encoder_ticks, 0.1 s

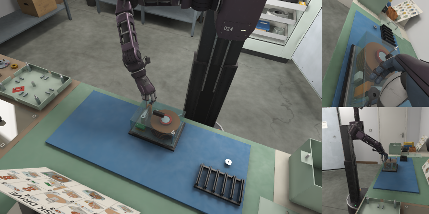R joints 73 89 -112 108 113 -25 -54, 353 -336 128, -1 0 -100, 66 75 -1, 36, tips 6 12 104, 20 60 106, 5 60 105, -9 34 55, -18 33 50. Torso joints 827. Base. Camera 995 -225 799, -67 -6 -74, -14 99 5
2884,3060,775,3277,3330,1768,1430,36,6,12,104,20,60,106,5,60,105,-9,34,55,-18,33,50,827,0,0,2048

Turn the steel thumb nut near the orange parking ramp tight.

2874,3092,772,3281,3378,1764,1363,29,12,18,104,20,61,106,5,60,106,-8,34,55,-18,33,49,827,0,0,2048
